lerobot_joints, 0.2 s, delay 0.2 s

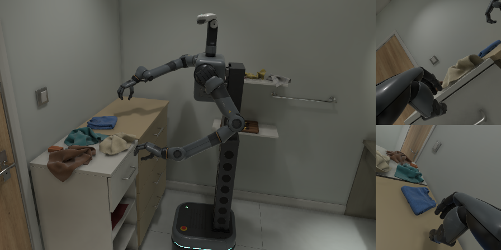R joints 47 71 -61 110 59 -32 24, 627 -183 1095, 15 10 -98, 80 57 18, 37, tips 17 20 124, 26 73 125, 6 73 125, -15 73 121. L joints -42 18 1 102 -12 29 29, 387 378 958, 77 -7 -64, -64 5 -77, 30, tips 17 -24 123, 26 -70 125, 6 -70 125, -15 -70 121. Torso joints 830. Base. Camera 37 1776 1735, 6 -92 -38, -99 -9 5
{"right_j1.pos": 46.8, "right_j2.pos": 71.3, "right_j3.pos": -61.2, "right_j4.pos": 109.6, "right_j5.pos": 58.7, "right_j6.pos": -31.9, "right_j7.pos": 23.7, "right_grip.pos": 38, "right_thumb_x.pos": 16.8, "right_thumb_y.pos": 20.1, "right_thumb_z.pos": 123.5, "right_index_x.pos": 25.9, "right_index_y.pos": 73.3, "right_index_z.pos": 124.8, "right_middle_x.pos": 5.6, "right_middle_y.pos": 73.1, "right_middle_z.pos": 124.8, "right_ring_x.pos": -14.9, "right_ring_y.pos": 73.2, "right_ring_z.pos": 121.0, "left_j1.pos": -41.8, "left_j2.pos": 18.1, "left_j3.pos": 1.2, "left_j4.pos": 102.3, "left_j5.pos": -11.7, "left_j6.pos": 28.9, "left_j7.pos": 29.0, "left_grip.pos": 31, "left_thumb_x.pos": 17.0, "left_thumb_y.pos": -23.7, "left_thumb_z.pos": 123.2, "left_index_x.pos": 25.6, "left_index_y.pos": -69.7, "left_index_z.pos": 124.6, "left_middle_x.pos": 5.6, "left_middle_y.pos": -69.9, "left_middle_z.pos": 124.6, "left_ring_x.pos": -14.6, "left_ring_y.pos": -70.0, "left_ring_z.pos": 121.2, "t1.pos": 830.1, "forward.pos": 0.0, "left.pos": 0.0, "turn_left.pos": 0.0}

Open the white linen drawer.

{"right_j1.pos": 46.8, "right_j2.pos": 71.4, "right_j3.pos": -61.2, "right_j4.pos": 109.6, "right_j5.pos": 58.8, "right_j6.pos": -31.9, "right_j7.pos": 23.6, "right_grip.pos": 38, "right_thumb_x.pos": 16.8, "right_thumb_y.pos": 19.9, "right_thumb_z.pos": 123.6, "right_index_x.pos": 25.9, "right_index_y.pos": 73.3, "right_index_z.pos": 124.6, "right_middle_x.pos": 5.6, "right_middle_y.pos": 73.7, "right_middle_z.pos": 124.8, "right_ring_x.pos": -14.7, "right_ring_y.pos": 73.0, "right_ring_z.pos": 120.9, "left_j1.pos": -33.6, "left_j2.pos": 15.0, "left_j3.pos": 0.4, "left_j4.pos": 84.0, "left_j5.pos": -8.5, "left_j6.pos": 42.3, "left_j7.pos": 22.1, "left_grip.pos": 31, "left_thumb_x.pos": 16.9, "left_thumb_y.pos": -23.9, "left_thumb_z.pos": 123.3, "left_index_x.pos": 25.8, "left_index_y.pos": -69.2, "left_index_z.pos": 124.3, "left_middle_x.pos": 5.6, "left_middle_y.pos": -69.5, "left_middle_z.pos": 124.1, "left_ring_x.pos": -14.9, "left_ring_y.pos": -70.1, "left_ring_z.pos": 121.2, "t1.pos": 830.1, "forward.pos": -0.2, "left.pos": 0.0, "turn_left.pos": 0.0}
